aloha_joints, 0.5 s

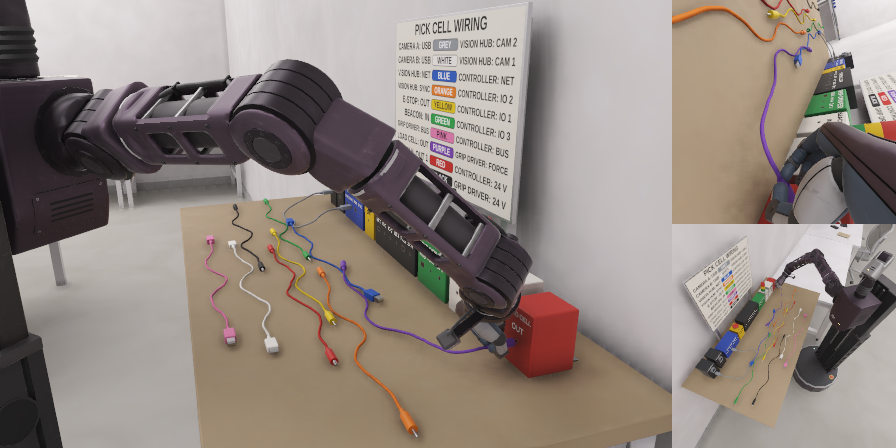R joints 40 105 -96 68 14 48 25, 256 -628 33, 35 -33 -88, 69 73 0, 0, tips 15 30 90, 16 46 91, 5 36 61, -8 34 54, -18 33 49. Torso joints 660. Base. Camera -408 -779 417, 82 48 -30, 50 -87 -2
[0.700, 1.835, -1.681, 1.194, 0.239, 0.838, 0.434, 0.00, 0.015, 0.030, 0.090, 0.016, 0.046, 0.091, 0.005, 0.036, 0.061, -0.008, 0.034, 0.054, -0.018, 0.033, 0.049, 0.660, 0.000, 0.000, 0.000]

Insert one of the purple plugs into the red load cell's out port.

[0.688, 1.787, -1.654, 1.102, 0.216, 0.877, 0.469, 0.01, 0.016, 0.037, 0.087, 0.017, 0.041, 0.089, 0.005, 0.036, 0.055, -0.008, 0.034, 0.050, -0.017, 0.033, 0.045, 0.660, 0.000, 0.000, 0.000]
